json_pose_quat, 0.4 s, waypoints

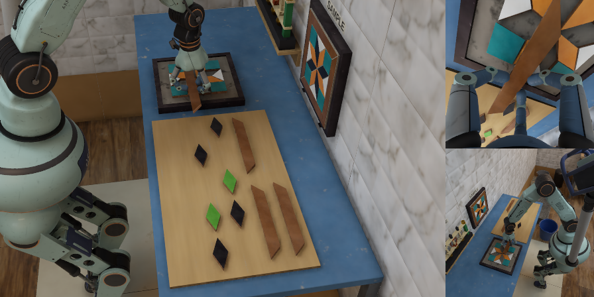R 385 172 54, 6 0 -100, 100 0 6, 30, tips 0 -27 133, 17 13 132, -17 13 132. Base. Camera 249 -1085 1003, 13 71 -69, 99 -17 1
{"arm": {"position": [0.385, 0.172, 0.054], "rotation": [0.023, 0.705, 0.708, 0.020], "gripper": 0.030, "thumb": [0.000, -0.027, 0.133], "index": [0.017, 0.013, 0.132], "middle": [-0.017, 0.013, 0.132]}, "base": [0.000, 0.000, 0.000]}

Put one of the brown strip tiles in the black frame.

{"arm": {"position": [0.329, 0.242, 0.054], "rotation": [0.035, 0.704, 0.708, 0.039], "gripper": 0.016, "thumb": [0.000, -0.019, 0.130], "index": [0.014, 0.007, 0.129], "middle": [-0.014, 0.008, 0.129]}}
